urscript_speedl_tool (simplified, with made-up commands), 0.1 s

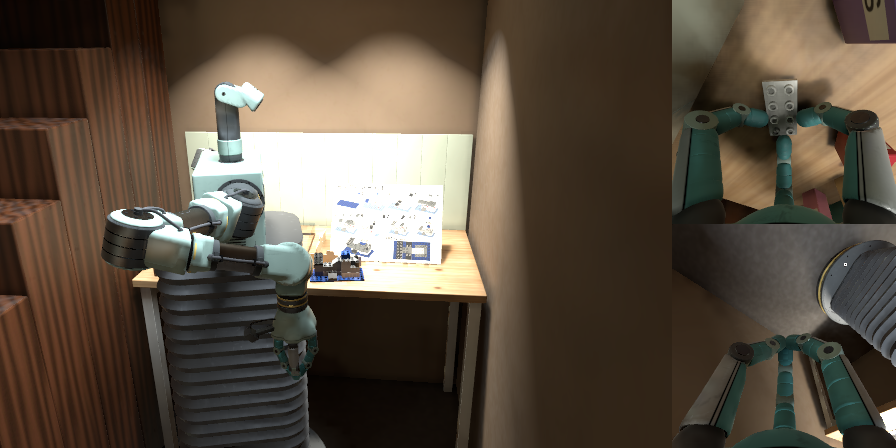R -87 639 882, 1 100 -1, -1 1 100, 0, tips 0 -6 146, 7 6 146, -6 6 147. L -430 801 2145, 0 100 0, 90 0 -43, 30, tips 0 24 133, 22 -15 133, -17 -10 130. Base. Camera 810, 0 34 94, 100 1 0

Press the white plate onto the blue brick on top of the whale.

right: speedl(in_tool([0.000, 0.000, 0.000, 0.00, 0.00, 0.00]), a=5)
right: rq_move(255)
right: set_thumb([0.000, 0.000, 0.000])
right: set_index([0.000, 0.000, 0.000])
right: set_middle([0.000, 0.000, 0.000])
left: speedl(in_tool([-0.001, 0.001, -0.053, 0.00, 0.00, 0.00]), a=5)
left: rq_move(227)
left: set_thumb([0.000, 0.000, 0.000])
left: set_index([0.000, 0.000, 0.000])
left: set_middle([0.000, 0.000, 0.000])
set_base([0.000, 0.000, 0.00])
